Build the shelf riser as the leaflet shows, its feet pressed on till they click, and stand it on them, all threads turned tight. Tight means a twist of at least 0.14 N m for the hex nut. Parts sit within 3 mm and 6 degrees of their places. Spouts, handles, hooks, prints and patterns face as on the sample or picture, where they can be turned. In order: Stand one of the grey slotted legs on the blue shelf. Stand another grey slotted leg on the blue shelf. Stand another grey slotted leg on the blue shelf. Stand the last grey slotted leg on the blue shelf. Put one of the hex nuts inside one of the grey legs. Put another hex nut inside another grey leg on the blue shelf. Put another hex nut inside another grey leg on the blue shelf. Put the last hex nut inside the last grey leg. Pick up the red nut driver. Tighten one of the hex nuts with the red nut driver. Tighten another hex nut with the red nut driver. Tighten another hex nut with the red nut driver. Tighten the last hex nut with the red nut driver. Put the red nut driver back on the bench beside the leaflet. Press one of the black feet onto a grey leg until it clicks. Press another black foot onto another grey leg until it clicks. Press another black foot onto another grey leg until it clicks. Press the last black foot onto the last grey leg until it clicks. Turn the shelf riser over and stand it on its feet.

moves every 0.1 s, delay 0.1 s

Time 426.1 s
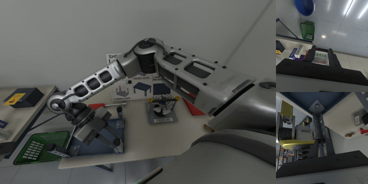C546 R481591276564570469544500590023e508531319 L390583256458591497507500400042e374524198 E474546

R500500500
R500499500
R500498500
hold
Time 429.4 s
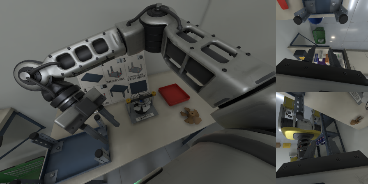C546 R481569275563571469544500590042e511514319 L391576257458591497507500400042e375522198 E474546

R499500499 L499500498 B491500498
R499500499 B477500501
B464500501
B458500500
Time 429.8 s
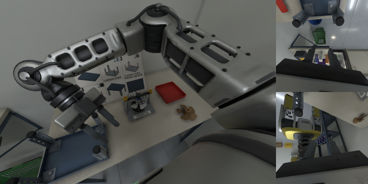C546 R481569275563571469544500590042e510514321 L390576256458591497507500400042e374522200 E474546

B462500500
B476500500
hold
hold
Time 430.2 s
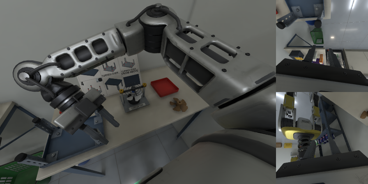C546 R481569275563571469544500590042e511514320 L390576257458591497507500400042e374522198 E474546

hold
hold
hold
hold
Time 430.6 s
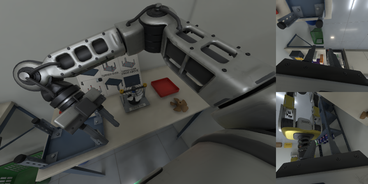C546 R481569275563571469544500590042e511514319 L390576256458591497507500400042e375522198 E474546

hold
E505500
E526500
E557499
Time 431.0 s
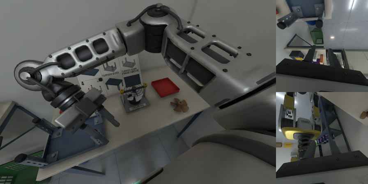C546 R483569276561571465549500587042e516514318 L392576263458591500501500400042e373522205 E478546

E591498
E615497
E624497
E616497
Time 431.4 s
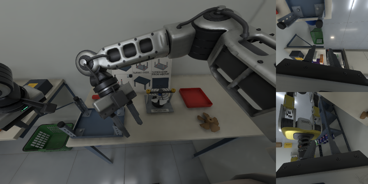C545 R504569279542571443580500560042e551514304 L415576303461591517461500408042e374522258 E501545

E591498
E556499
hold
hold
